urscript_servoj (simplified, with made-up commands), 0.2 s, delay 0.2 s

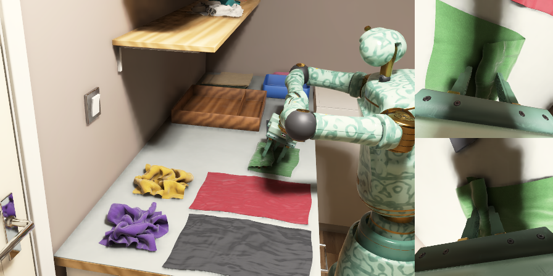R joints 107 26 -97 120 99 -105 42, 496 -66 22, 38 -2 -92, -92 5 -38, 20. L joints 113 24 -100 118 103 -98 34, 489 51 30, 33 -2 -94, 94 -5 33, 48. Torso joints 193. Base. Camera 466 1579 740, 16 -91 -39, -98 -19 3
right: servoj([1.8708, 0.4468, -1.6896, 2.0908, 1.7334, -1.8344, 0.7405])
right: rq_move(208)
left: servoj([1.9689, 0.4112, -1.7491, 2.0667, 1.7937, -1.7024, 0.5937])
left: rq_move(144)
set_torso([0.193])
set_base([0.000, 0.000, 0.0000])

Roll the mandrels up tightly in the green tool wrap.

right: servoj([1.8686, 0.4561, -1.6843, 2.1007, 1.7246, -1.8282, 0.7409])
right: rq_move(217)
left: servoj([1.9575, 0.4112, -1.7660, 2.0919, 1.7287, -1.7025, 0.6312])
left: rq_move(160)
set_base([0.000, 0.000, 0.0001])
